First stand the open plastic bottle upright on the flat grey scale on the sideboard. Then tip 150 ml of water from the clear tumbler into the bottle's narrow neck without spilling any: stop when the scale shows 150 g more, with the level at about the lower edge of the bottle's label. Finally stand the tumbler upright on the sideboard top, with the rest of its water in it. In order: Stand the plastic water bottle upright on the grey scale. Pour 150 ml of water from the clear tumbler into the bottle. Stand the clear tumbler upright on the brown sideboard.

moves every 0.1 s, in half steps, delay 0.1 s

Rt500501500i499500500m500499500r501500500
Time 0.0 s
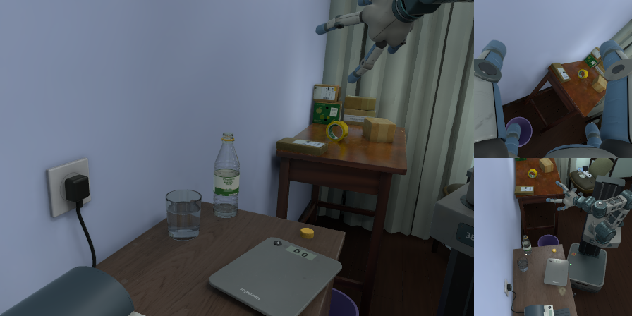C516 R567487475478533592597518517161t500407658i593500658m500593658r407500658e640467393

R493504500497498499500t500512500i488500500m500488500r512500500
R482510497493498500500
R466520494487496498500t500511499i489500499m500489499r511500499
R452528494482494497500t500510499i490500499m500490499r510500499
R447532492477492497500t500511500i489500500m500489500r511500500
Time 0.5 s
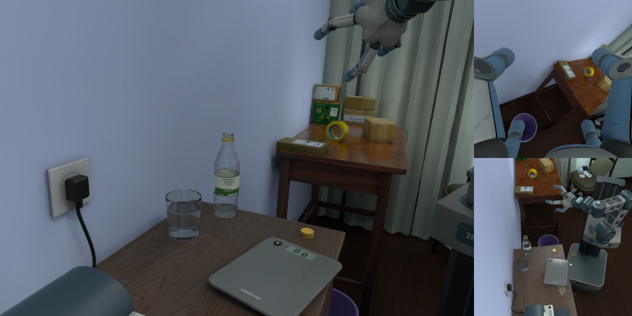C516 R560492474476541588597518518138t500422657i579500657m500579657r421500657e635466394

R444532492477490497500t500512500i488500500m500488500r512500500
R443532490477490497500t500513500i488500500m500488500r512500500
R444532492477492497500t500512500i488500500m500488500r512500500
R444532492477492497500t500512500i488500500m500488500r512500500
R444534492476490498500t500512500i488500500m500488500r512500500
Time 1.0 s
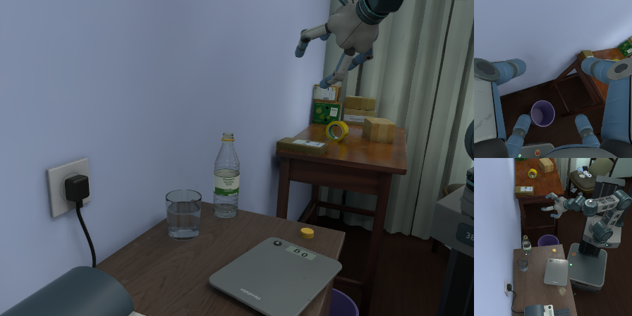C516 R545501471471559576596520521101t500441657i561500658m500561658r439500658e624464397

R444534492477490500500t500512500i488500500m500488500r512500500
R444532492478490499500t500512500i488500500m500488500r512500500
R444532492477492497500t500512500i488500500m500488500r512500500
R444532492477492497500t500512500i488500500m500488500r512500500
R444534492477490497500t500505500i488500500m500488500r512500500
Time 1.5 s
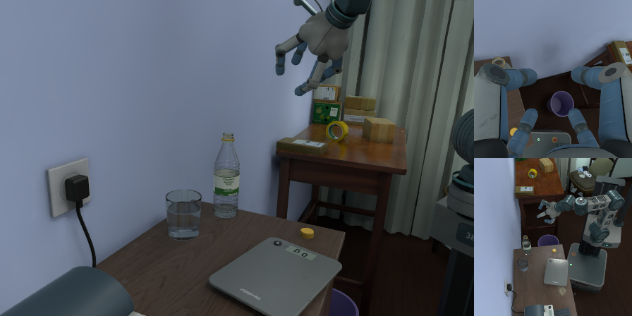C516 R530510469468574560595522524065t500460657i544500658m500544658r456500658e613463402

R445534493476490498500t500505500i494500500m500494500r506500500
R445532493477490500500i494500500m500494500r506500500
R442532493478492499500t500505499i495500498m500495498r505500498
R444532492477492497500t500509497i486500495m500486495r514500495
R444534492476490498500t500499500i499500500m500499500r501500500
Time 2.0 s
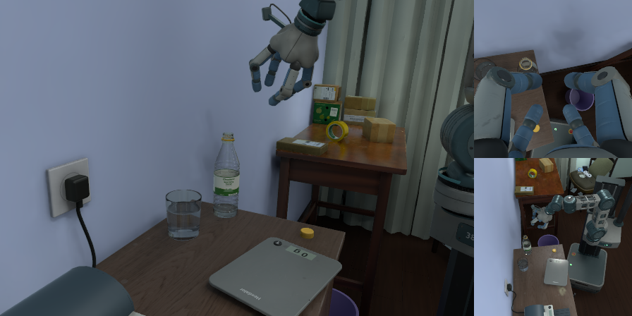C516 R515519466466585541593525526045t500468656i532500656m500532656r468500656e601463409

R445532493477490500500t500497501
R445532493478492499500
R452528494481492500500
R465522495486494499500
R480510498491496501500
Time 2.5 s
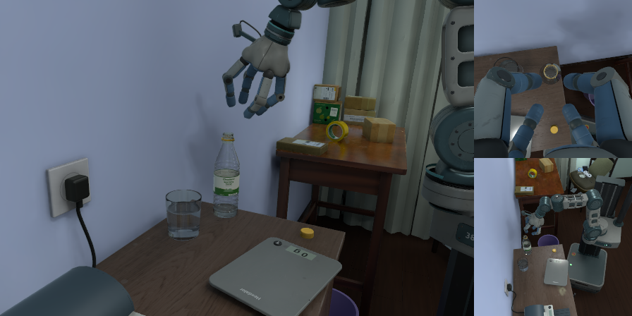C516 R502527464466591523592528528050t500465657i534500657m500534657r466500657e589464419

R492504498
hold
hold
R501500502t500501500i499500500m500499500r501500500
R496510505t500502499i497500499m500497499r503500499
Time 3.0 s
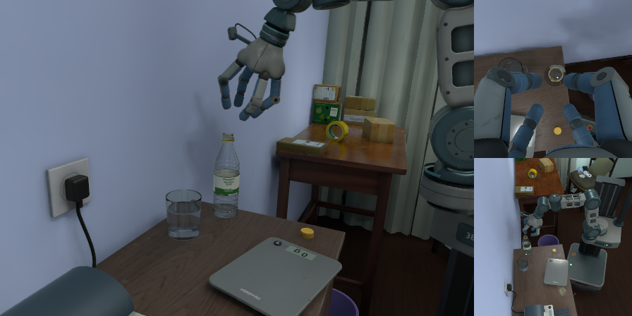C516 R501528464465591521592529528050t500466657i534500657m500534657r466500657e589464419

R490522511t500508497i488500496m500488496r512500496
R481538518t500503500i495500499m500495499r505500499
R476548521t500507498i489500496m500489496r511500496
R478552518t500497502i505500502m500505502r495500502
R483550515
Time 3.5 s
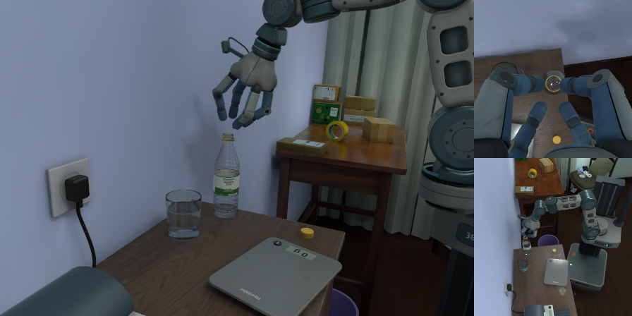C516 R496538468465592521592528528033t500472656i524500654m500524654r476500654e583466423

R489542509i508500503m500508503r492500503
R494532506
R495524503
R497520502
R498512501
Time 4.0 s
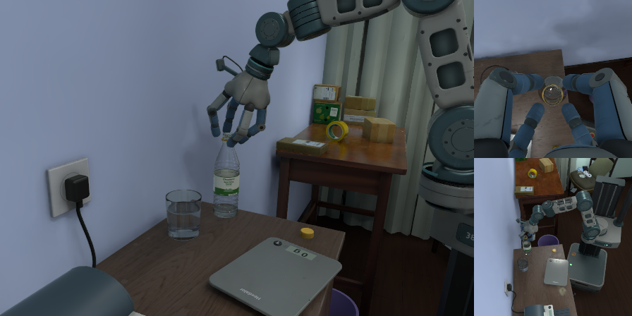C516 R494547470465591521592529528045t500468657i532500657m500532657r468500657e579467425

R500504500
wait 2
Rt500505500i495500500m500495500r505500500
hold
Rt500505500
Rt500505500i495500500m500495500r505500500
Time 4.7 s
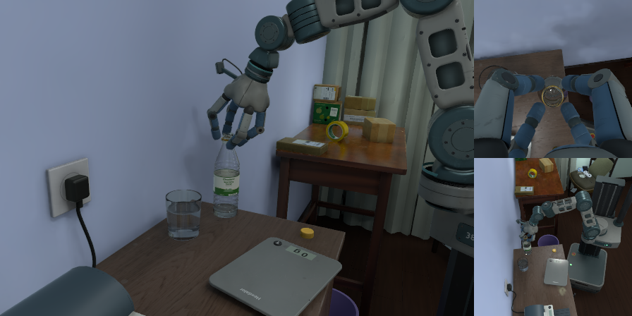C516 R494547470465591521592529528037t500472658i528500657m500528657r472500657e579467425

Rt500505500i495500500m500495500r505500500
Rt500505500i495500500m500495500r505500500
Rt500505500i495500500m500495500r505500500
Rt500505500i495500500m500495500r505500500
Rt500502499i498500499m500498499r502500499
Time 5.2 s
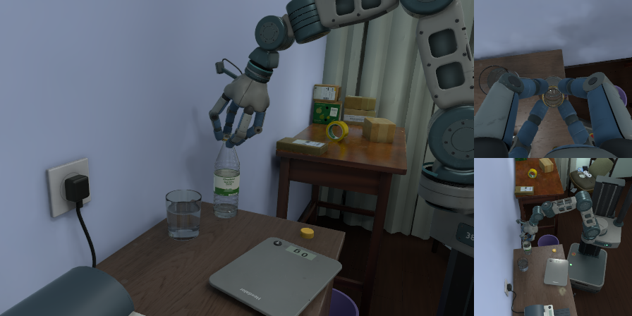C516 R494547470465591521592529528025t500479658i523500658m500523658r477500658e579467425

Rt500503498i495500498m500495498r504500498
Rm500495497
Ri496500498
Rr504500498
hold
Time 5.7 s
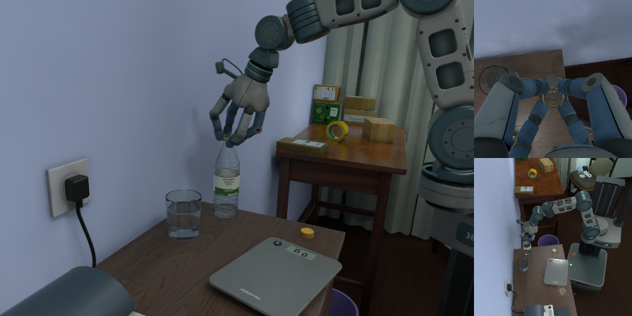C516 R494547470465591521592529528024t500479658i522500657m500522657r478500657e579467425

hold
R500486500497500499500
R500470500496500498500
R500448500497500495500
R500434493496498493500
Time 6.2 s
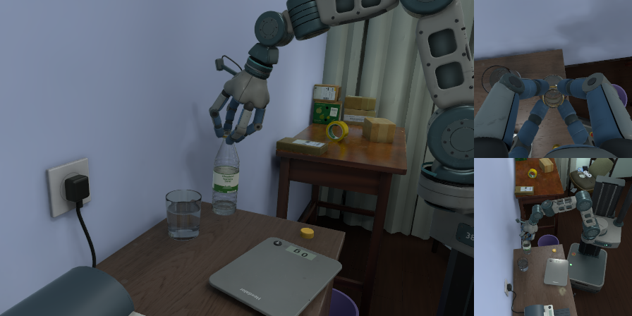C516 R494543469466592519592528528024t500479657i522500657m500522657r478500657e579467426

R506440464495490491500
R513456436498482492500
R518476413500474496500
R522492403499472498500
R523498405499472498500
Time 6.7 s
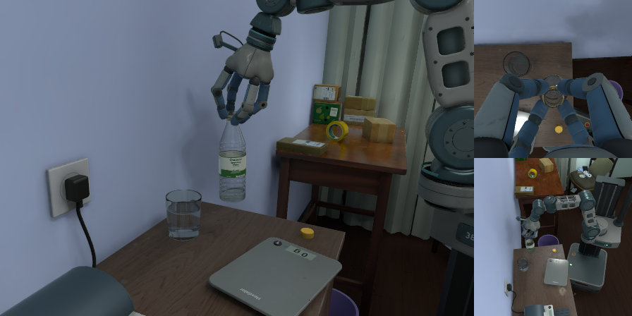C516 R497532455469594513588524540024t500479657i522500657m500522657r478500657e586465420

R522500403499472498500
R521500402499470498500
R522500401499470498500
R523500402499472498500
R522500403501472497500
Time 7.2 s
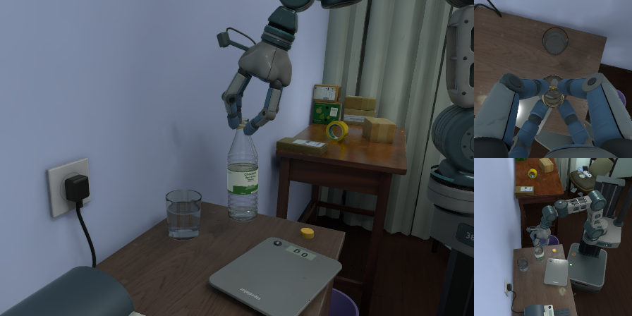C516 R503532429468595504575523562024t500479657i522500657m500522657r478500657e595463411

R521500402501472497500
R522500403498472497500
R521504406499472498500
R518512417499474498500
R512526442499484498500
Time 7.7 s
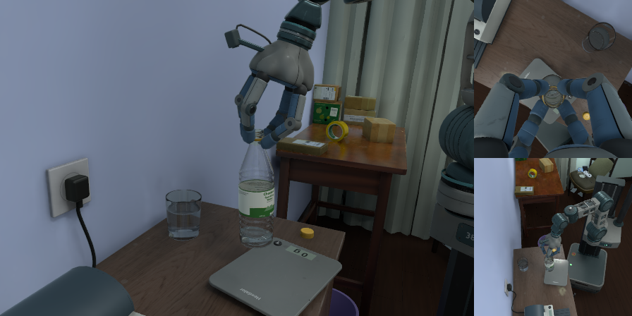C516 R508532403469595496557521579024t500479657i522500657m500522657r478500657e600463405

R505540474499492498500
R502538492
R501528497
R500514500
hold
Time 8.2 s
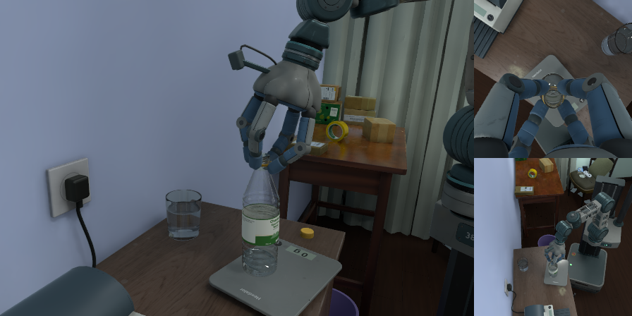C516 R510541397470595494552521582024t500479657i522500657m500522657r478500657e599463404

hold
hold
R500500500
R500504500
R500508500
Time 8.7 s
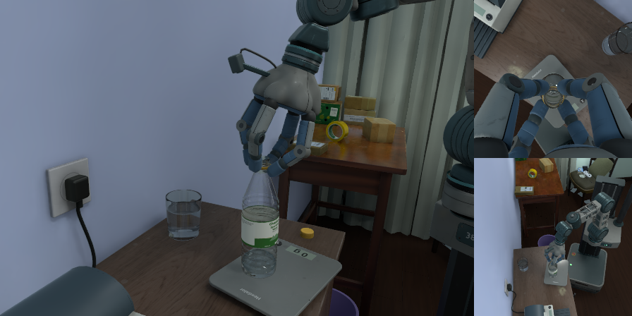C516 R510541397470595494553521582024t500479657i522500657m500522657r478500657e599463404

R500508500
R500508500
R500508500
R500510500
R500498500
